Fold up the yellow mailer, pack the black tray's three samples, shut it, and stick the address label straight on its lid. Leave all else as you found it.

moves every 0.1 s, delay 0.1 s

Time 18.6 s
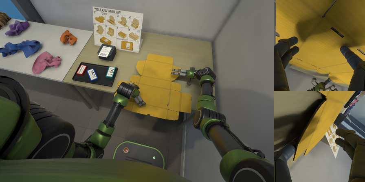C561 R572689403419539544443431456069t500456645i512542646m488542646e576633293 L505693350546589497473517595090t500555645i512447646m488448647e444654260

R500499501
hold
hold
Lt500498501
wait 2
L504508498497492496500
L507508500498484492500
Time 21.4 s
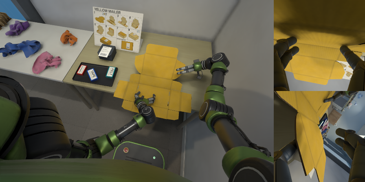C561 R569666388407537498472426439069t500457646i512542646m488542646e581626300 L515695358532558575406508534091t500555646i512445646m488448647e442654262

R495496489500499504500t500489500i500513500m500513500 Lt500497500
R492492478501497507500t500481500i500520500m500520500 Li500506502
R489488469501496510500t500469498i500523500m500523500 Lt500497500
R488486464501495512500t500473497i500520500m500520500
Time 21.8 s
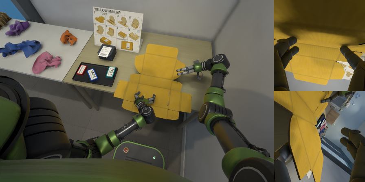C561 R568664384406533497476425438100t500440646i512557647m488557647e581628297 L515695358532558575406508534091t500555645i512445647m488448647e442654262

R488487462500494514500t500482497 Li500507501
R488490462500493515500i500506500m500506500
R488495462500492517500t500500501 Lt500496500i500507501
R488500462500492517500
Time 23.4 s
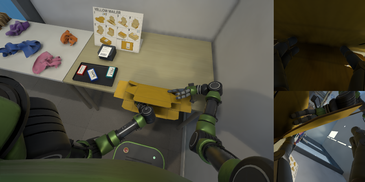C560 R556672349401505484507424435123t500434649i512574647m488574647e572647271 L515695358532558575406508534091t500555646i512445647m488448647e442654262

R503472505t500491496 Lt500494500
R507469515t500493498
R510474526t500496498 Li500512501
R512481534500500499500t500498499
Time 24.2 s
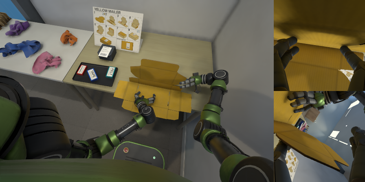C561 R562661362401508486503425434126t500422644i512574647m488574647e577641281 L515695358532558575406508534091t500555645i512446646m488448647e442654262

R526505516510506481500t500502502
R526506506511505478500t500502501
R525506499512504477500 Li500514501
R525506494512503476500
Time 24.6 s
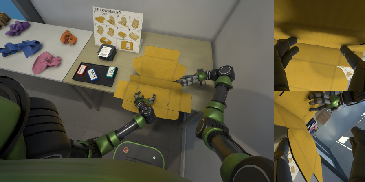C561 R570663367404529494485433427126t500424646i512574647m488574647e579639283 L515695358532558575406508534091t500555645i512446646m488448647e442654262

R525506492512503476500
R523505492511502477500
R516504494508501483500 Lt500492501i500514501
R509502497 Li500515501
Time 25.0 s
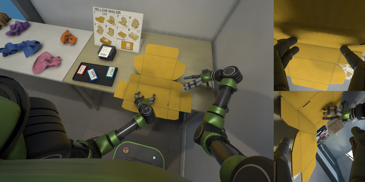C561 R578665365416554502466451420126t500425646i512574647m488574647e577643277 L515695358532557575406508534091t500554645i512446646m488448647e442654262

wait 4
Li500516501
hold
R499501501
hold
hold
Lt500493500
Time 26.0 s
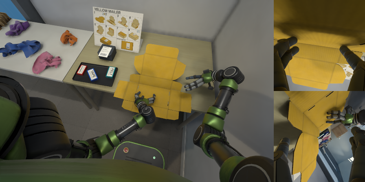C561 R579666365418557503465453419126t500425646i512574647m488574647e576643276 L515695358532557575406508534090t500554646i512446646m488448647e442654262

hold
Li500517501
Lt500495501
R498501498500502499500t500504500i500496500m500496500 L498508501t500499501i500514501m500496500
R493505489501509496500t500512500i500488500m500488500 L498498500t500502502i500511502m500494500
R487510479503517492500 L498488499499501504500t500503501i500510502
R480513473503523488500t500511499i500490499m500490499 L496481491499506511500t500504501i500508502
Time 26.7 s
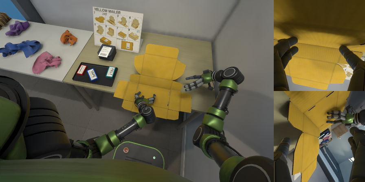C561 R579666364418558505462454420122t500430646i512569647m488569647e575644275 L515695358532558575406508534090t500553646i512447647m488445647e442654262

R475514472503526486500t500511499i500490499m500490499 L495477481500513519500t500505499i500504501
R470515478501526484500t500511500i500489500m500489500 L494480472501518526500i500491499
R466517487498526482500t500512500i500488500m500488500 L494485468501521530500i500488499
R462519498494524481500t500513500i500488500m500488500 L494489468501521531500i500489498
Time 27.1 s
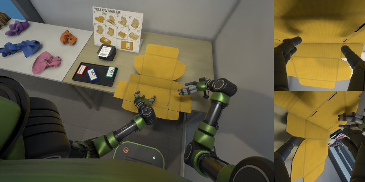C561 R573671356431568526437462432094t500444645i512555647m488555647e563652256 L514689353530563571410493543093t500558646i512453648m488442647e439654260

R459520507492523480500t500512500i500488500m500488500 L494490468500522532500
R457520513491523480500t500512500i500488500m500488500 L494491468500522532500
R456521515490522480500t500503500i500497500m500497500 L494491468500522532500
R456520517490522480500t500511499i500492499m500492499 L494491467501522532500
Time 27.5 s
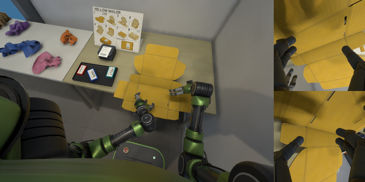C561 R561678357455582535416473453065t500459645i512541647m488541647e556653249 L512686343523572565430465562100t500559646i512442647m488442647e434653258

R457521517490522480500t500502500i500499500m500499500 L494491467501521532500
R463523514491519482500t500510498i500492499m500492499 L496496468503520532500
R471526511493515486500t500498500i500499500m500499500 L498503470505517532500
R482528506 L501514475509511530500
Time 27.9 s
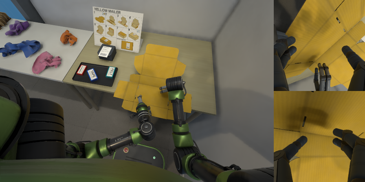C561 R549685363481593532403488477054t500465645i512536646m488536646e552652257 L510684333511577562462446575100t500559646i512442646m488442647e429652259

R491527502498505496500t500496501 L505523482513505527500
R497523498 L507522495512501519500
R498519496 L509516509510500513500
R499512496 L508509519
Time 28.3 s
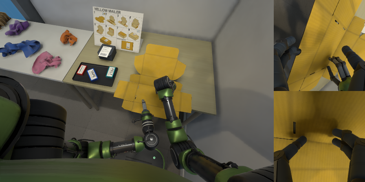C561 R544694364491595530401495485055t500463645i512535646m488535646e549651261 L511690327493570571488428569100t500559646i512442646m488442647e433653262

L507502525501501502500
Ri500501501 L504492524494503498500
R500508497 L502482521487507494500
L500478519482510490500
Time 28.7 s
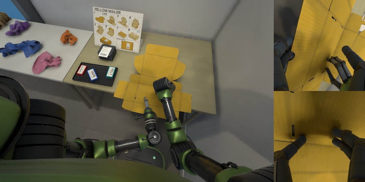C561 R544695364491595531401496486055t500463645i512534646m488535646e549651261 L513691334491568572491427568100t500559646i512442646m488441647e436653262

Rt500501501 L500479519479511488500m500503500
Ri500502502 L501483520478511487500i500503501
L503487521477510487500i500504502m500507501
Ri500503502 L504491522476509488500i500505501m500509501
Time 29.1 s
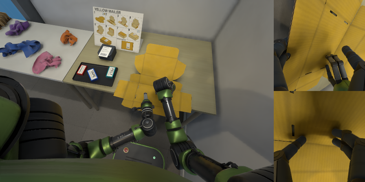C561 R544694365491595531401495486055t500463646i512534646m488535646e550651261 L513685340507584553493447585104t500559646i512439646m488436645e433653258

L505494522475508488500i500505501m500510501
Ri500503501 L506498522474507489500i500505501m500511502
Rt500501500i500503501 L507501521474506490500m500511502
Ri500504501 L508504519473505491500
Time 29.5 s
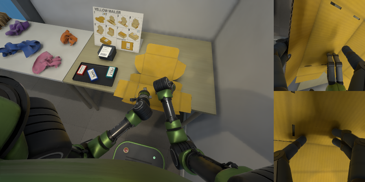C561 R544695365491595531401495486055t500463646i512535647m488535646e550651261 L514685345520593531495469595101t500559646i512443647m488438646e438653258

L507507517472504492500m500510501
Rt500502500 L506510514472502494500i500499500
L505513511472501495500m500510502
L504515509476500497500m500510502
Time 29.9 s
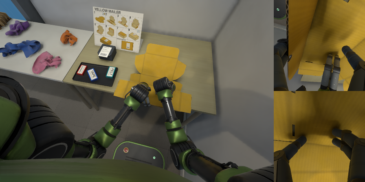C561 R544695365491595531401495486055t500463645i512535647m488535646e550651261 L516687349528596502499498600099t500559646i512444647m488440646e448654266

L503516507481500498500i500498499m500511502
Ri500504501 L501517506488500499500
L500517504
Lm500512502
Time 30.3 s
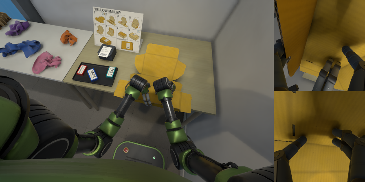C561 R544695365491595531401495486055t500464645i512535646m488535646e549651261 L517691351531593481499521598100t500559646i512442647m488440646e453653275

L500510500
L500510499t500503500
Lt500504500m500508502
Rt500501501 Lt500505500
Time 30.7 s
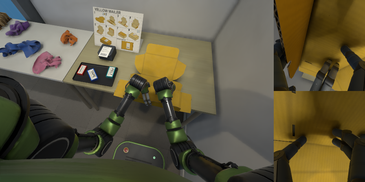C560 R544695365491594531401495486055t500463645i512535646m488535646e550651262 L518692353532593481499520598096t500556646i512442646m488444646e454653276

Lt500506499m500507502
R500506496i500504501
R501492495 Lt500507499m500506501
R503475493498499501500t500501500 Lt500508499
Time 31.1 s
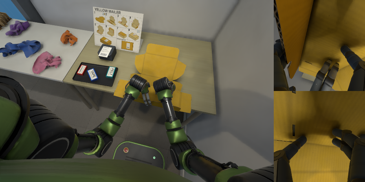C560 R544695365491594531401496485055t500463646i512535647m488535646e550651262 L518692353532593482499519598096t500556646i512442646m488444647e454653275

R511462494500495501500i500503501 Lm500505501
R521458496502489502500t500500499i500498499 Lt500509499
R532471497503482504500t500499499i500497499
R541484498504477505500 Lt500510499m500504501
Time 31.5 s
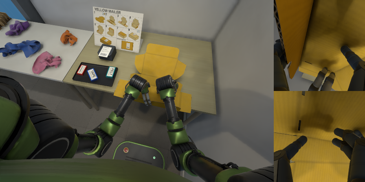C561 R547686363489595530402494481056t500464646i512539648m488535646e550652260 L518692353532593482499519598096t500556645i512442646m488444647e454653275

R546495499505474505500t500499500 Lt500510499
R548499501506473505500i500499500 Lt500509499m500503500
R548501501506472505500 Lm500502500
R548500501506472505500 Lm500501500
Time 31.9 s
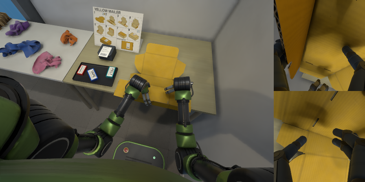C561 R561682362474592529412490453055t500463645i512536647m488535646e556653255 L517692353532593482499519598100t500561645i512442646m488445647e453653275

R549500501506472505500
R548502503506473505500 Lm500500501
R545510509506475505500 Lt500505499m500500501
R537520516505479504500 Lt500504500m500501500
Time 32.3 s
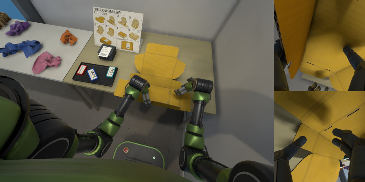C561 R574682362461589525429488431055t500463645i512536647m488535646e559652256 L517692353532593482500519598101t500561645i512442646m488444647e453653275

R520526523504486503500 Lm500501500
R500528525
R481521521 Lt500503500
R468511513 Lm500502500
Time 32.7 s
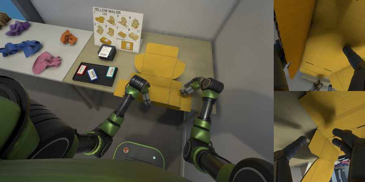C561 R582689368453586521443489418055t500463645i512536647m488535646e564650263 L517692353532593483499518598102t500561646i512442646m488442647e453653274

R467498500
R472488489501500499500
R477483480502500498500 Lt500503499
R480480476503500497500
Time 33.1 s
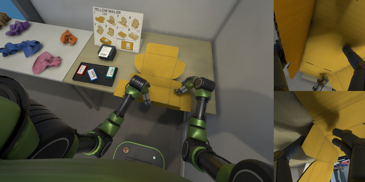C561 R573690370454586521444490418055t500463645i512536647m488535646e562651262 L517692353532593483499518598101t500560646i512442646m488442646e453653274

R477481476504500496500
R473483479504500494500 Lt500502500
R468486486504500492500t500501500
R465490492504500489500
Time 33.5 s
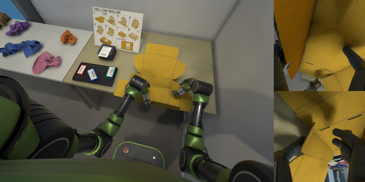C561 R566685363457587524443495418056t500462646i512536647m488535646e558653253 L517693353532593483499518598102t500560645i512442646m488442646e453653274

R463495499504500487500t500502500
R463501505504500484500 Lt500501500
R466507512505501481500
R470513518506502479500t500502500 Lt500501501
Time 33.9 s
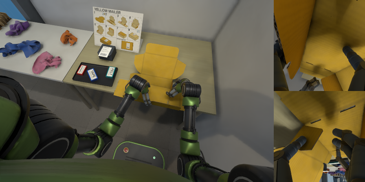C561 R555683362469591528443506418056t500463646i512536647m488535646e555654248 L517693353532593483500519598102t500560645i512442646m488442646e453653275

R473517522506503477500 Lt500500501
R476518523507502478500 Lm500503501
R482513518505501483500
R491506509503500491500 Lt500500501
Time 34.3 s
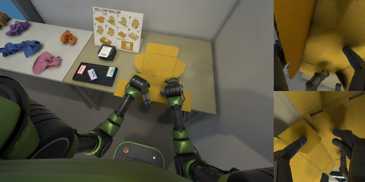C561 R547688369495594535445526421054t500464646i512536647m488535646e552653251 L518693353532593483500518598101t500560645i512442646m488442646e453653275

R503495496499500502500
R514485486495499511500
R523478480492498517500t500499500
R528476479491497518500
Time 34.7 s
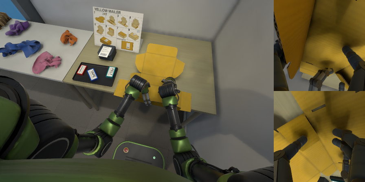C561 R547687368496594535445527421054t500465646i512536647m488535646e552653251 L518692353532593483499518598101t500560646i512442646m488442647e453653274

R531474483491498515500
R532471487492499511500 Lt500499500
R528466490493499506500
R522464489493499503500
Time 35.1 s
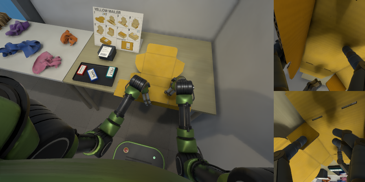C561 R555680363479594526443510418055t500464646i512536647m488535646e555653251 L517692353532593483499518598101t500560646i512442646m488442647e453653275

R517473479492498500500
R515487465491497498500
R515500452490496497500
R516506444489495497500
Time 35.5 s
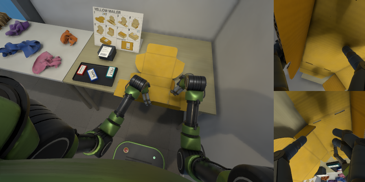C561 R562671356477596518445502417055t500464646i512536647m488535646e556653254 L517693353532593483499518598101t500559645i512442646m488442647e453653274

R516508441488495497500 Lt500499501
R515511442488495498500
R512519455490496499500
R508528471492497500500
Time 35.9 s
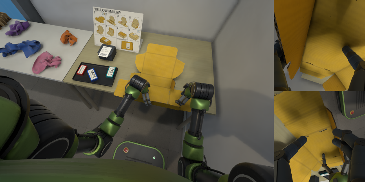C561 R567673339479598506449494414055t500464646i512536647m488535646e555654244 L517693353532593483499518598101t500560645i512442646m488442647e453653275

R505535487494498500500 Lm500503500
R503537499496499501500
R504529512497500501500 Lt500498501
R505519522498502501500
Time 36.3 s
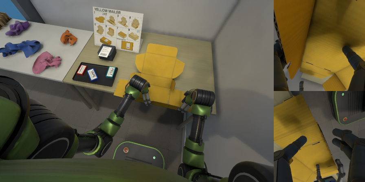C561 R569682332479598498451488414055t500464646i512536647m488535646e554654239 L517692353532593483499518598100t500560645i512442646m488443646e453653275

R505510530499505500500 Lm500502501
R502506533500509500500
R495504533502514501500
R488504531502518502500
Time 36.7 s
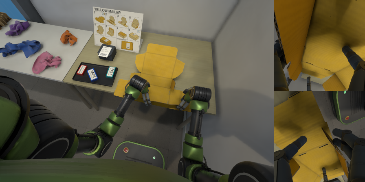C561 R570687339478597497448485416055t500464646i512536647m488537646e556654245 L517693353532593483499518598100t500559646i512442646m488442647e453653275

R480504525501521503500
R473504519500521503500m500498501
R469504512498518504500m500497501
R466505507497515504500 Lm500501500
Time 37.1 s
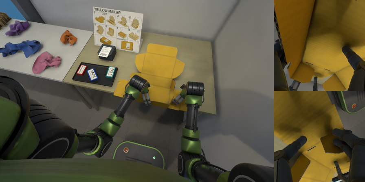C561 R566689348475597503433484428055t500464646i512536647m488537646e556653251 L517692353532593483499518598100t500559646i512442646m488443647e453653275

R465504504496511505500
R466504502496508505500
R475503500497505504500m500501500
R487501498498503502500m500502499
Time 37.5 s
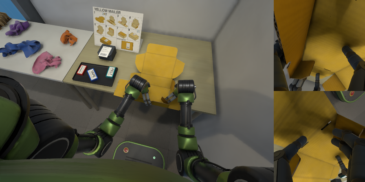C561 R555690350471596503424479438053t500464646i512534647m488533647e555653253 L517692353532593483499518598101t500559646i512442646m488441646e453653275

R506497494502501498500i500502500 Lm500503501
R522493489505500494500
R534490485508498490500m500501500
R538488483508495489500i500502500
